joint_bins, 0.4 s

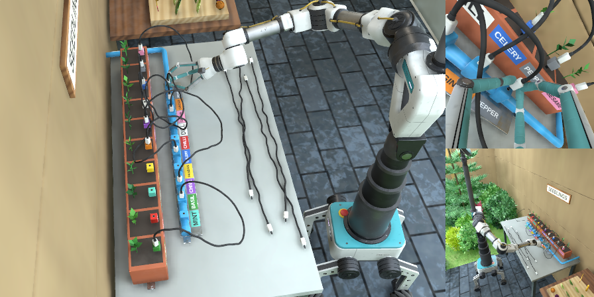R joints 51 53 -57 75 -155 22 -67, 826 -372 876, 92 2 -40, 17 -92 36, 9, tips 0 -13 198, -4 8 194, -9 5 197. Torso joints 361. Base. Camera 617 1095 2294, 0 -62 -78, -100 0 0

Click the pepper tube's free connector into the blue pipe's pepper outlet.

125 125 129 124 125 125 129 66 128 128 128 128 128 128 128 128 128 128 128 128 128
